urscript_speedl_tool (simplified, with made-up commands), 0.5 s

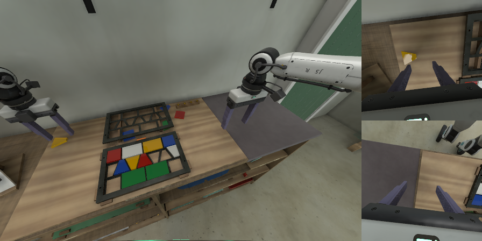R 237 388 362, 0 100 0, -95 0 -31, 96. L -526 420 322, 1 100 -1, 94 -1 35, 70. Base. Head 0 46. Camera 501, 0 72 70, 100 0 0

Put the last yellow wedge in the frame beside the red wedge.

right: speedl(in_tool([0.000, 0.000, 0.000, 0.00, 0.00, 0.00]), a=5)
right: rq_move(64)
left: speedl(in_tool([0.044, -0.078, 0.043, 0.00, 0.00, -0.02]), a=5)
left: rq_move(116)
set_base([0.000, 0.000, 0.000])
set_head([0.00, 0.00])
